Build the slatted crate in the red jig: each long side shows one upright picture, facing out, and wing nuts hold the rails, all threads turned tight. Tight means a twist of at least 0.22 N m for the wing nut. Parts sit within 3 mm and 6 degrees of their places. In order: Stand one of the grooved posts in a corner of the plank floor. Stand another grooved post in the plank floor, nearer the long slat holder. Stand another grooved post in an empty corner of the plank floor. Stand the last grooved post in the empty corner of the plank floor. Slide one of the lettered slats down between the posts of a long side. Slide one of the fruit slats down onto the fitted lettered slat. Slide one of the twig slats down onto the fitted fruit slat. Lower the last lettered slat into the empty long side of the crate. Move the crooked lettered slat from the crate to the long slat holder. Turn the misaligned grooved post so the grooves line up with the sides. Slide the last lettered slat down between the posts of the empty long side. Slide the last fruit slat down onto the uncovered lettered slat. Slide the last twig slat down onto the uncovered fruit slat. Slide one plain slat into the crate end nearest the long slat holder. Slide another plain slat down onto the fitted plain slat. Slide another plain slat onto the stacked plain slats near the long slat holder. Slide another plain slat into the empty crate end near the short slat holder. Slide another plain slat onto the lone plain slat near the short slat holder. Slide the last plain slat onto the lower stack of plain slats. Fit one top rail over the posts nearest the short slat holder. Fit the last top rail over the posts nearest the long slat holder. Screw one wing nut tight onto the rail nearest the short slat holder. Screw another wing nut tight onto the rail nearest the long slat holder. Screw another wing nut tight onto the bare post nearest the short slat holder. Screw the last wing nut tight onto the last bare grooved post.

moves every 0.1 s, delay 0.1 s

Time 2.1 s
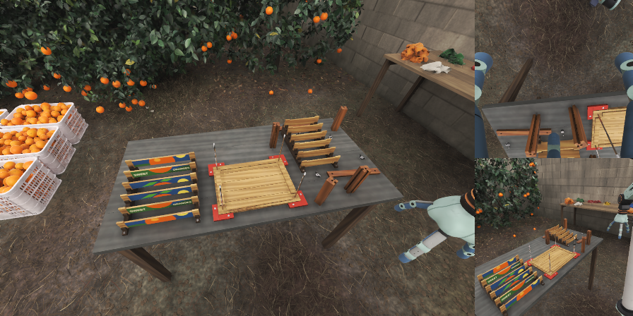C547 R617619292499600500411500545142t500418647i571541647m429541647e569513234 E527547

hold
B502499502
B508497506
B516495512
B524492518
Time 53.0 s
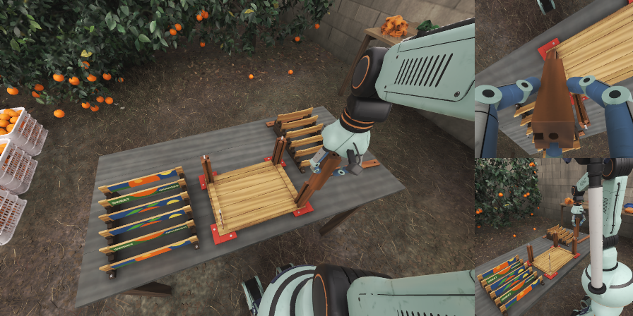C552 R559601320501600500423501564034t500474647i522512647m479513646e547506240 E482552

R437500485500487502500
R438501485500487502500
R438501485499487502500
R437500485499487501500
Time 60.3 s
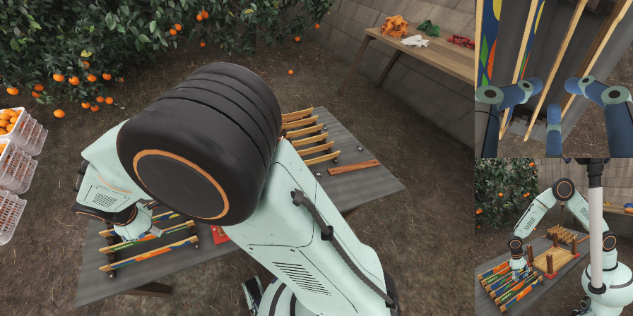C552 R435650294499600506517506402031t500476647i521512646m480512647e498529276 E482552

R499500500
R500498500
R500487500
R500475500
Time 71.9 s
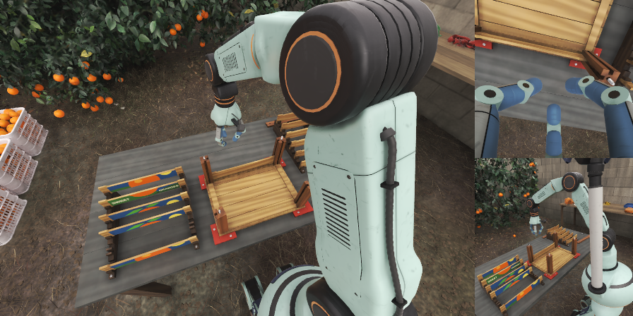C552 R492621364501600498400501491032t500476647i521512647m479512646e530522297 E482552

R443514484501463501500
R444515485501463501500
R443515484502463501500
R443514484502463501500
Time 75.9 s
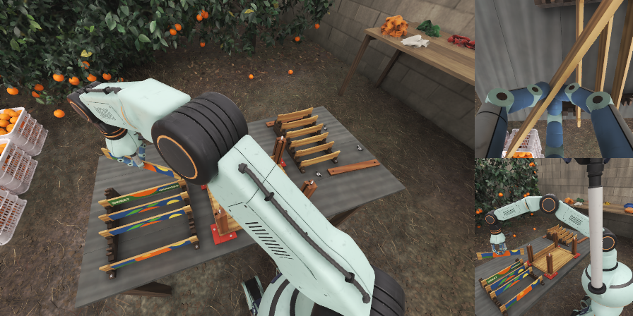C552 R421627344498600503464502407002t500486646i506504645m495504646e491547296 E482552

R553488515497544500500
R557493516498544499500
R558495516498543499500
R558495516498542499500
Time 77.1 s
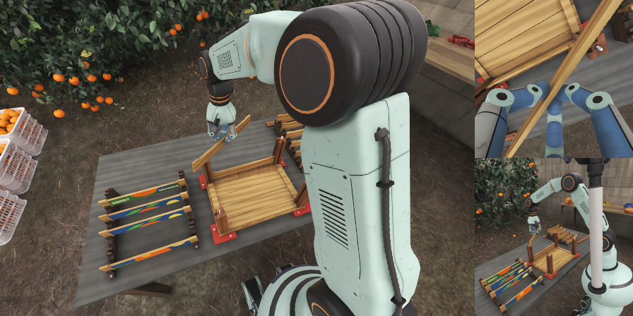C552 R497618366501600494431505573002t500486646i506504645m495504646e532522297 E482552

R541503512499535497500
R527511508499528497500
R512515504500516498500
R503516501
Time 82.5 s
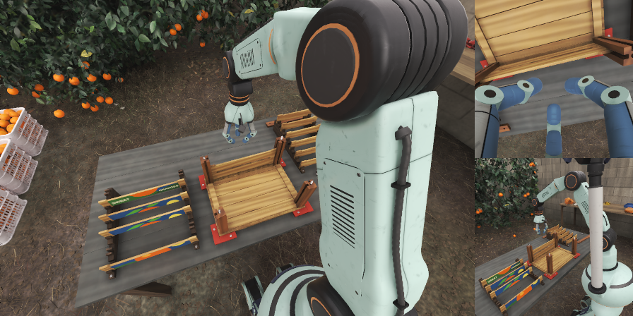C552 R502619365500600496406501534032t500476647i520511646m479512647e534521295 E482552

R447516470502457501500
R447519470502459501500
R447520469502460501500
R448519469502460501500
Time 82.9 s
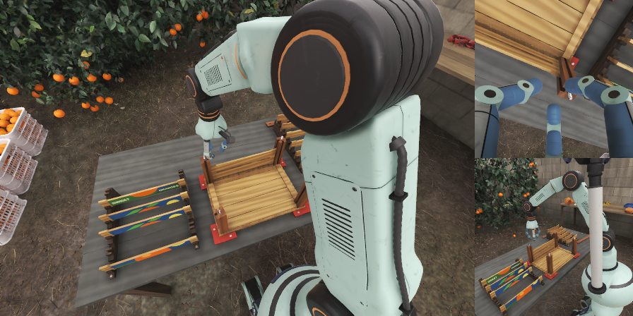C552 R478626351500600499407500463032t500476647i520511646m479512647e524521291 E482552

R448519469502459501500
R448519469502460501500
R447519470502460500500
R447519470502460500500
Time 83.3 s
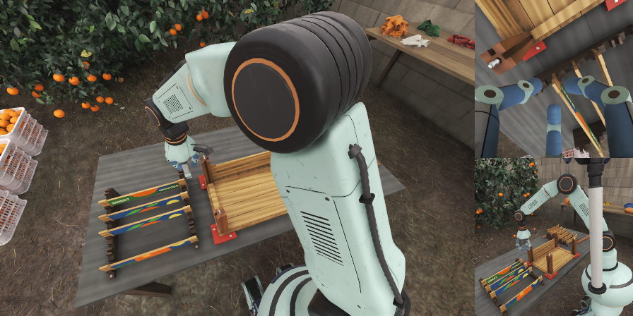C552 R455634337499600502446501416032t500476647i520511646m479512647e512526290 E482552

R448520470502460500500
R449519469503460499500
R451518471503463499500
R456517474502467499500
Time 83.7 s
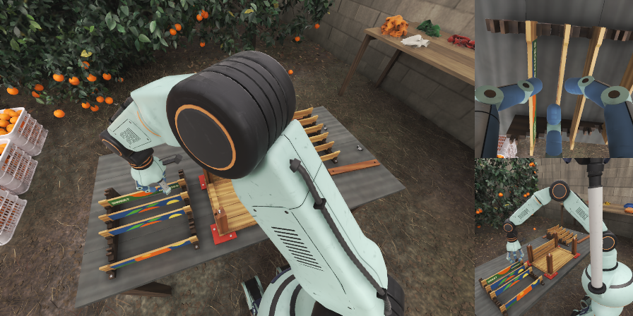C552 R433642324499600505503505400032t500476647i520511646m479512647e497535287 E482552

R470516483501477500500
R485514491501488501500
R494508497500495501500
R499503499
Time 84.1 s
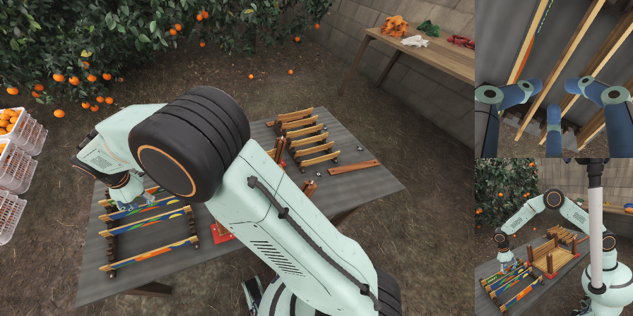C552 R422648317498600506531507405032t500476647i520511646m479512647e491540285 E482552

hold
hold
R501507501t500505500i496498500m504497500
R500515502
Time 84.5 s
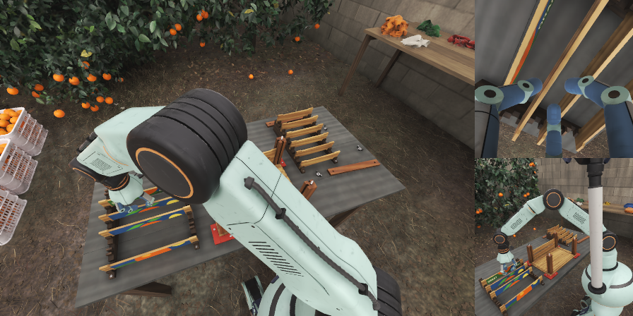C552 R421649317498600506532506406032t500476647i520511646m479512647e491540285 E482552

R500519502t500505500i496498500m504497500
R500518501t500505500i496498500m505498500
R500515500t500505500i496498500m505498500
R500512500t500505500i496498500m505498500
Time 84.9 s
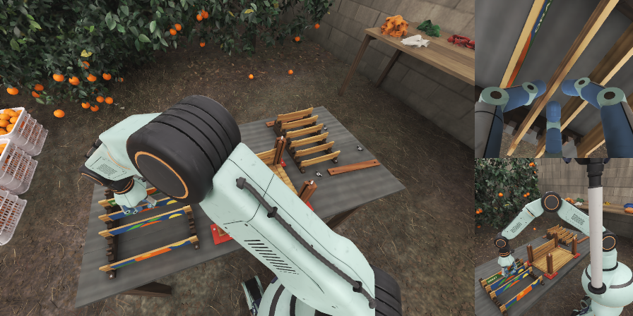C552 R421657318498600506532506405020t500482647i516509647m484509647e488544287 E482552

R500507500t500505500i496498500m505497500
Rt500505500i496497500m505497500
Rt500501500i496497500m502498500
Rt500499500i495497500m500499500
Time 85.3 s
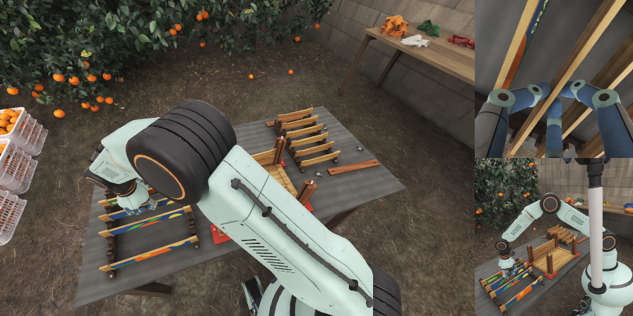C552 R421659318498600506532506405011t500487647i512507647m489507647e487545287 E482552

Ri495497499m499500499
Ri494496499
Rt500501499i495496499
Rt500505498i496497497m505497498
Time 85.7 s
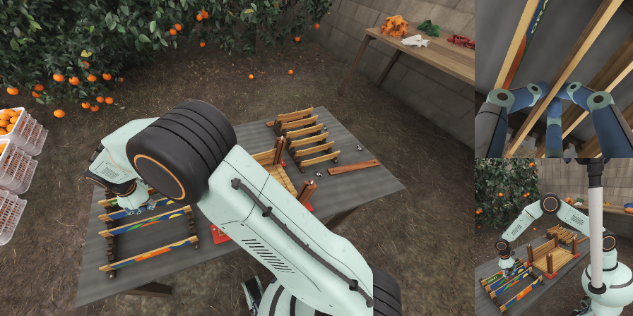C552 R421659318498600506532506405009t500485647i508505647m489507647e487545287 E482552

R500498500t500510495i491494493m511493494
R500488500500502500500t500515493i486491489m516490490
R500475500500506500500t500514493i486490490m515491491
R500459500499516500500
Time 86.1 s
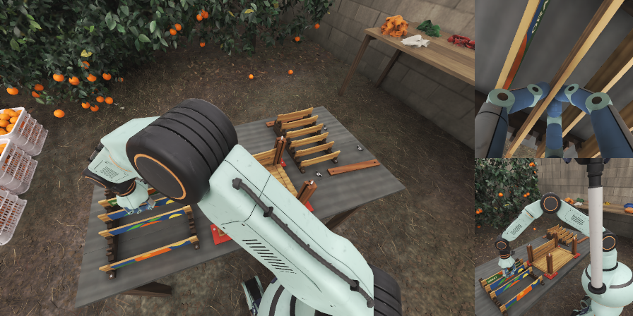C552 R421656318498600506530506405003t500487646i505505645m493505645e489542286 E482552

R501448500498528501500
R502443501498535501500
R505441503498539501500
R515447508497542501500
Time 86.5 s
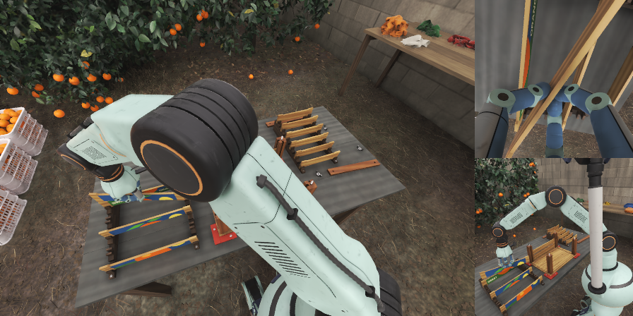C552 R422636318499600505494505400003t500487646i505505645m493505645e494536284 E482552

R526455515497544501500
R538468522497544501500
R547482527498542500500
R551492530498540499500
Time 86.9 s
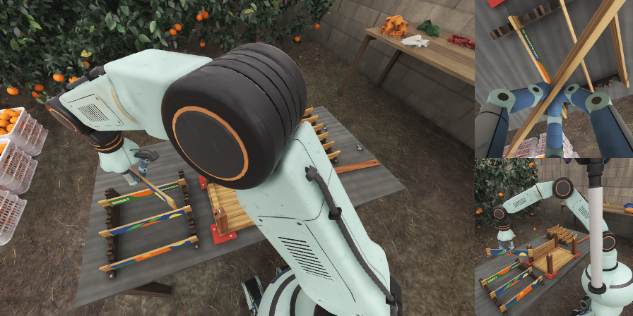C552 R435616325499600501430500429003t500487646i505505645m493505645e509525284 E482552

R552496531498538499500
R553498531498537499500
R553498531499537499500
R553498531499536498500
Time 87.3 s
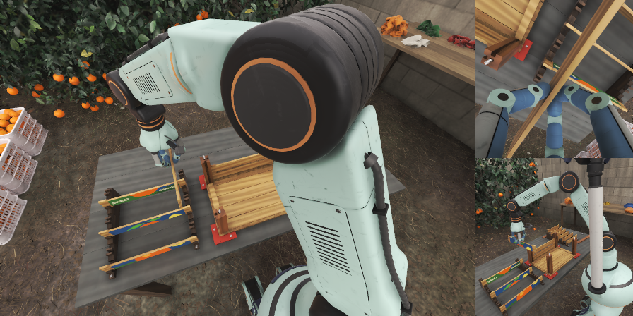C552 R458614339500600499402500479003t500487646i505505645m493505645e521520287 E482552

R553498531499536498500
R553498531499537498500
R553498530499536498500
R552498530499536498500
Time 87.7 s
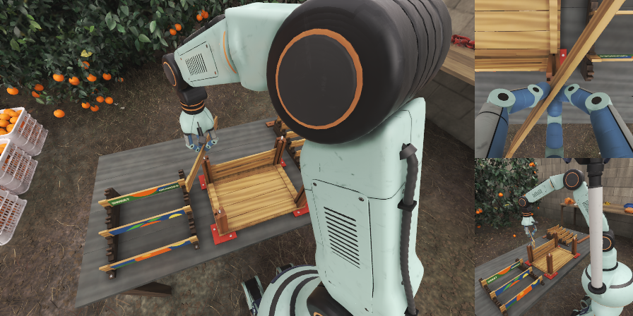C552 R481613352501600497406502534003t500487646i505505645m493505645e529519290 E482552

R552499531499537498500
R551502530499537497500
R548506527499537497500
R533515519500533497500
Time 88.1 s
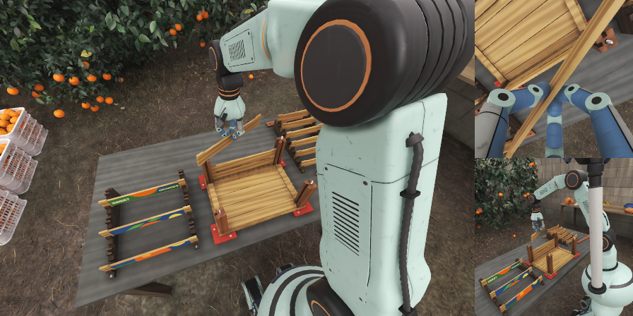C552 R503614365501600494439506579003t500487646i505505645m493505645e535520295 E482552

R517524510500526497500
R506525504500515498500
R501520501500506499500
R500516500
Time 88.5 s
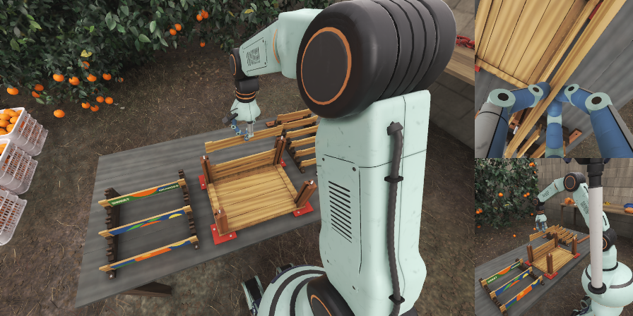C552 R510622369502600493466508594003t500487646i505505645m493505645e536523299 E482552

R500514500
R500509500
hold
hold
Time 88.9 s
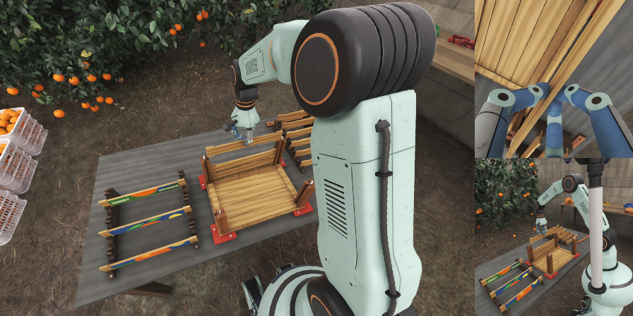C552 R510628369502600493468508594003t500487646i505505645m493505645e535525301 E482552

hold
R498501500500500499500
R497503500499500497500
R498505500
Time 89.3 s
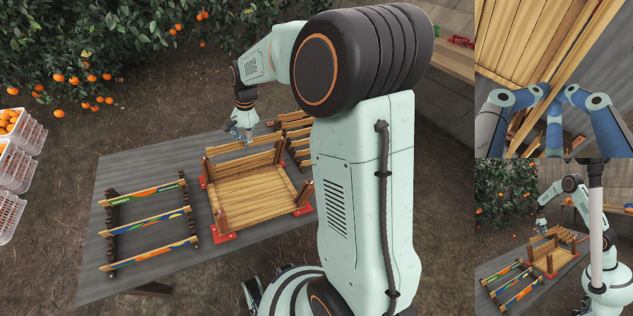C552 R510628369503600493468508594003t500487646i505505645m493505645e534525302 E482552

R499506500
R500507500
R500506500
R500504500
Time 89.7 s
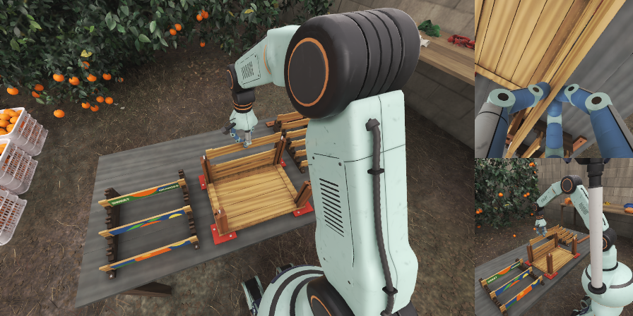C552 R509631369505600492468509594003t500487646i505505645m493505645e533526303 E482552

hold
hold
hold
R500509500
R500518500
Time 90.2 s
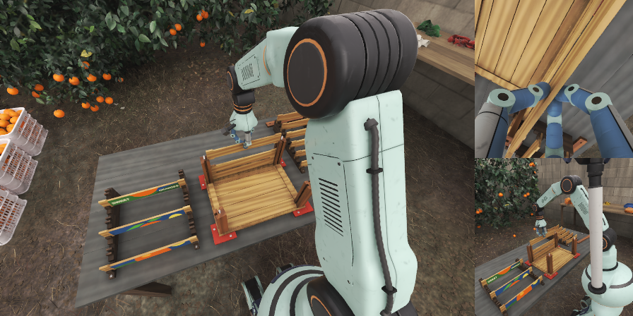C552 R509631369505600492468509594003t500487646i505505645m493505645e533526303 E482552

R500520500
R499517500
R500514500
R500510500
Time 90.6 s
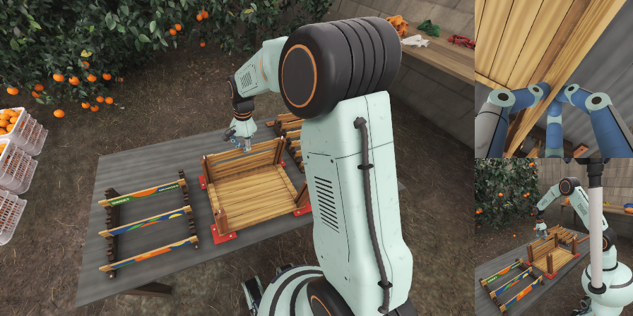C552 R509639369505600492468509594003t500487646i505505645m493505645e532529306 E482552

R500506500
hold
hold
hold
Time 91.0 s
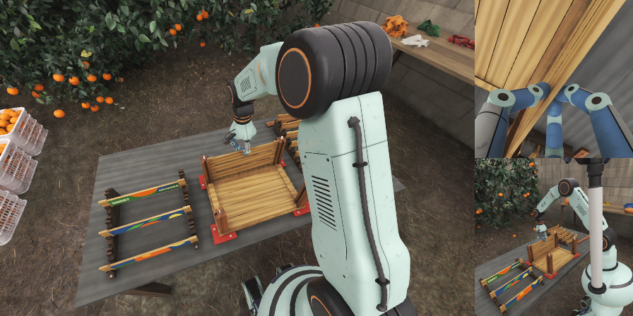C552 R509642369505600492468509594003t500487646i505505645m493505645e532530308 E482552

Rt500507497i493495496m507496496
R500499500500500499500t500500499i499500500m501500500
Rt500498500i502501500m498501500
Rt500496500i504502500m496502500
Rt500497500
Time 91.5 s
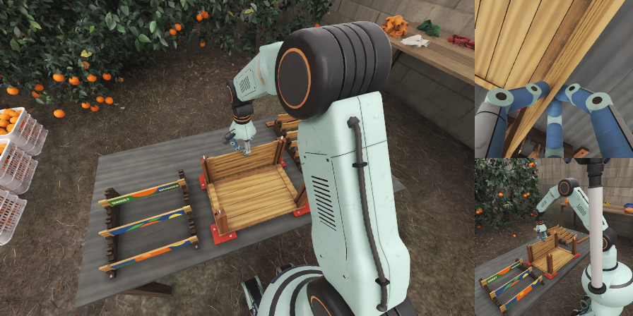C552 R509642369506599492468510594008t500484647i507506646m491506646e532530308 E482552

hold
Rt500500499i505502500m497501500
Rt500501500i505502501m497501501
Rm497501501
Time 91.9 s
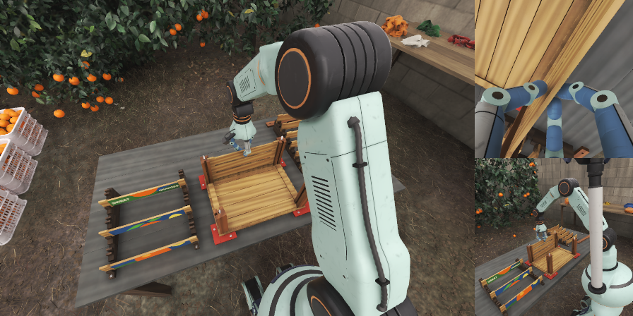C552 R509642369506599492468510594014t500483646i511508646m488508645e531530308 E482552

Ri503501501
Ri502500500m498501500
hold
Rm499500500
R500494500t500493500i507503500m493503501
R500482500
